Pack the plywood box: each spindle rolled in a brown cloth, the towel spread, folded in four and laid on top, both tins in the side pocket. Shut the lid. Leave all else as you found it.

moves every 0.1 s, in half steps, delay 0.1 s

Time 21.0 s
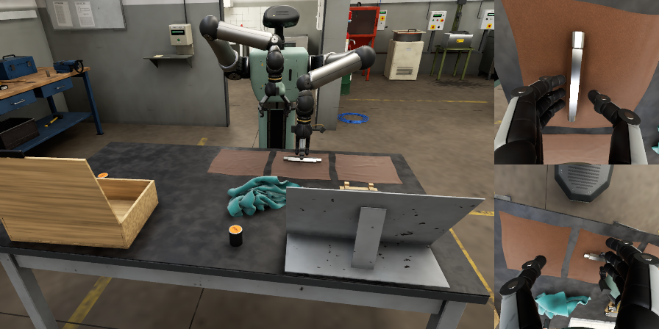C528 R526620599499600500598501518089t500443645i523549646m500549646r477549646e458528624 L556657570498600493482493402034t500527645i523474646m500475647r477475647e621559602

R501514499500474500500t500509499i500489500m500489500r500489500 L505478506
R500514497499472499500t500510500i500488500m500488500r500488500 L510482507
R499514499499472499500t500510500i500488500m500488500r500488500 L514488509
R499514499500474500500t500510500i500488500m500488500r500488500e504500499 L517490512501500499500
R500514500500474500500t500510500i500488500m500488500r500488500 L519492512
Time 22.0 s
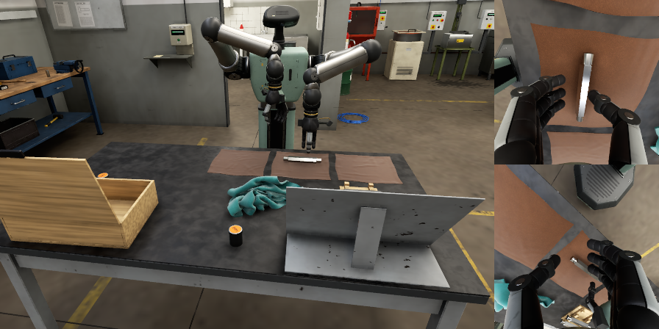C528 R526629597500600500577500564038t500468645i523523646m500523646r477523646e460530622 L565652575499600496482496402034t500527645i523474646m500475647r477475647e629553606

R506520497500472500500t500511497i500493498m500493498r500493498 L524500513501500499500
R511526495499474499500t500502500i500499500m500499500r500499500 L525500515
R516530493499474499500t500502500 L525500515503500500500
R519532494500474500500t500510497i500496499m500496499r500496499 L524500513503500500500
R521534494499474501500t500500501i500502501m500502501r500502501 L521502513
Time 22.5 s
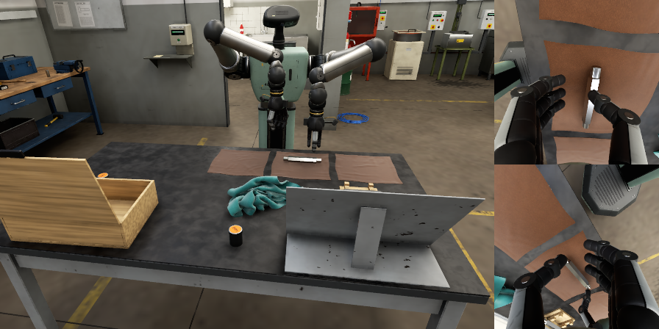C528 R529636595500600501558499581028t500475644i523521646m500521646r477521646e465533618 L572652578499600498482498402034t500527645i523474646m500475647r477475647e635554609

R519534494497472500500t500500501 L519504515501500499500
R519534494499472499500 L517506515
R519534494499474499500 L512510513503500500500
R519534494500474500500 L511514512
R519532494500476500500e530514491 L508514509
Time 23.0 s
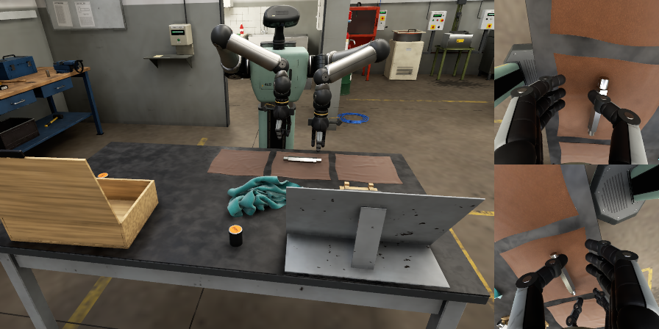C528 R534644593500600500538500592028t500476645i523522647m500522647r477522647e471537615 L576654581500600499482499402034t500527645i523474646m500475647r477475647e639555611

R516530493499478499500e527514491 L505514509
R513530496499482499500e520516489 L503516509
R507532499500488500500 L500516508
R503534500500492500500 L500514508
R501532499 L500512506
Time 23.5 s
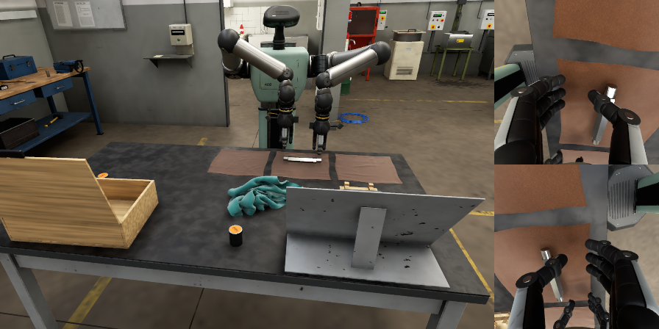C528 R539655591500600500520500598028t500476645i523522647m500522647r477522647e478542611 L578659583500600500482500402034t500527645i523474646m500475647r477475647e640558610

R500530503499498499500 L500510506
R500524503 L500506506
R497518503 L498504504
R499510501
hold
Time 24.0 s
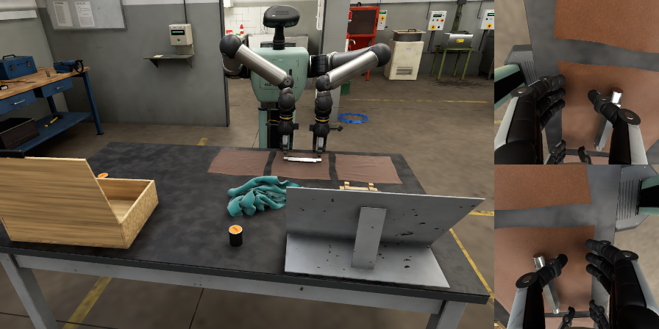C528 R539662591500600500518500598028t500476645i523522647m500522647r477522647e479546609 L578662584500600500482500402034t500527645i523474646m500475647r477475647e641559610

hold
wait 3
R496496504
hold
hold
hold
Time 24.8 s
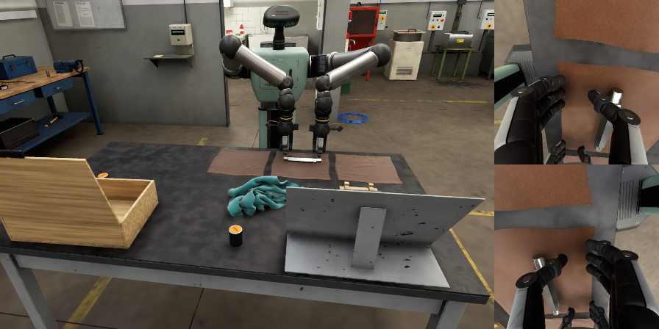C528 R539662591500600500518500598028t500476645i523522647m500522647r477522647e479546609 L578662584500600500482500402034t500527645i523474646m500475647r477475647e641559610

R499500501 Lt500498501i500502501m500503500r500503500
R499502501 Lt500498500i500501500m500501500r500502499
R497504503 Lt500489497i500505499m500506499r500507498
R498504504 L497500503t500498500i500502500m500502500r500502500
R500504503 L497502503t500494498i500503499m500503499r500503499
R499504501 L499504501t500502502i500500501m500499501r500499501
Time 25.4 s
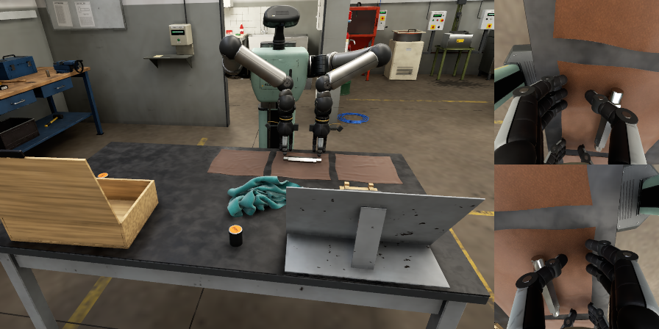C528 R539663591500600500518500598028t500476645i523522647m500522647r477522647e479547609 L578662584500600500482500402025t500522644i523478646m500479646r477479646e640559610

R499504501 L500504503t500502501m500499500
R499504501 L500504503
R497504503 L499504501
R497504503 L499504501
R499504501 L497502503
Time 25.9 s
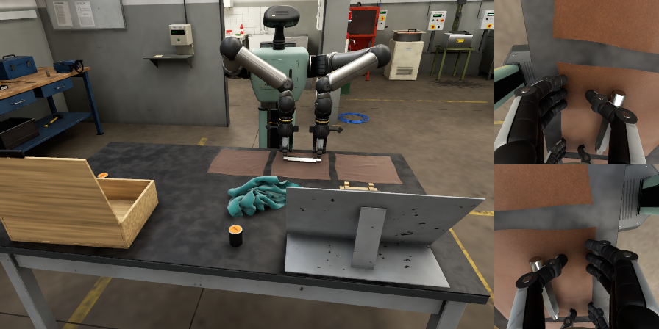C528 R539664591500600500518500598028t500476645i523522647m500522647r477522647e480548608 L578664584500600500482500402027t500523645i523477647m500478646r477478647e640560610

R499504501 L497502503
R499504501 L497504503
R499506501 L500504503
L500506503
R497504503
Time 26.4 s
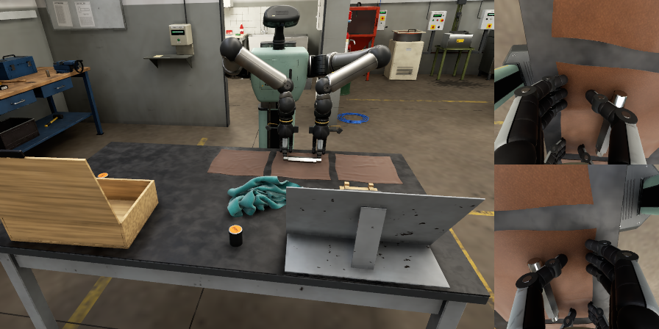C528 R539665591500600500518500598028t500476645i523522647m500522647r477522647e480549608 L578664584500600500482499402027t500523645i523478647m500478646r477479647e640561609

L499504501r500499500
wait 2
Rr500500499
Rm500500499
Li500501500
Ri500501500 Lm500500501
Rm500501500
Rr500500501 Lt500501501
Rm500500501
Lm500499501r500499501
R497504500t500503500i500498501m500498501r500498500 Lt500497500i500503500m500503500r500502500
R497504497t500505500i500496500m500495500r500495500 L499504499t500495500i500505500m500505500r500505500
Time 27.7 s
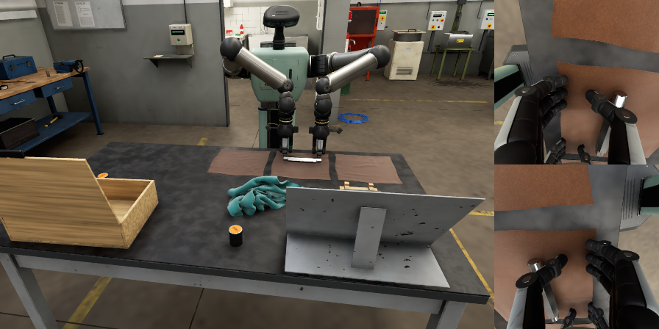C528 R539665591500600500518500598028t500477645i523522646m500522647r477522647e480549608 L578664584500600499482499402027t500523645i523479646m500478647r477478647e640561609

R496504496t500505500 L499504496t500495500m500506500
R496504496t500505500i500495500m500495500r500495500 L499502496501500499500t500495500i500505500m500505500r500505500
R497504497t500505500i500496500m500495500r500495500 L499504496t500495500i500504500m500505500r500505500
R497504497t500505500i500496500m500495500r500495500 L497504497t500495500i500505500m500505500r500505500
R497504497t500505500i500496500m500495500r500495500 L499504499t500495500i500505500m500505500r500505500
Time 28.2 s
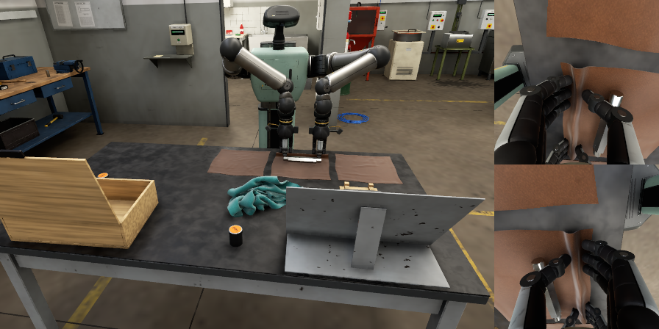C528 R538665589500600500518500598014t500483645i523516646m500514646r477514647e480549608 L578664582500600500482500402012t500516645i523486646m500486647r477485646e639561609

R497504497t500505500i500496500m500495500r500495500 L500504497t500496500i500504500m500505500r500505500
R497504497t500505500i500496500m500496500r500495500 L499504496t500496500i500505500m500505500r500504500
R497504497t500504500i500496500m500496500r500495500 L499504496t500496500i500504500m500505500r500504500
R496504498t500504500i500496501m500496500r500495500 Lt500496500i500504500m500505500r500504500
Rt500504500m500496500r500495500 L500504500t500496500i500504500m500504500r500504500
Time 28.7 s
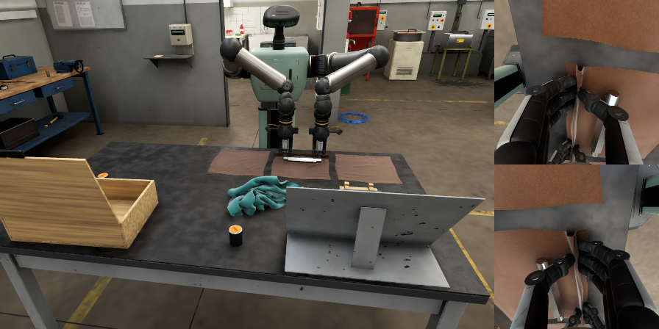C528 R538665588500600500518500598002t500489645i523510646m500509646r477507647e480549608 L578664581500600500482500402000t500511645i523492646m500493647r477492646e638561608

Rt500504500i500496500m500495500r500495500 Lt500496500i500504500m500505500r500504500
R499506501t500505500i500495500m500495500r500495500 Lt500495500i500504500m500501500r500504500
Rt500501500i500495500m500499500r500495500 Lt500500499i500505500r500504500
R497506503t500500499i500495500 Lt500500499i500505500r500505500
R497506503t500500499i500495500 Lt500494497i500501499m500505498r500502499
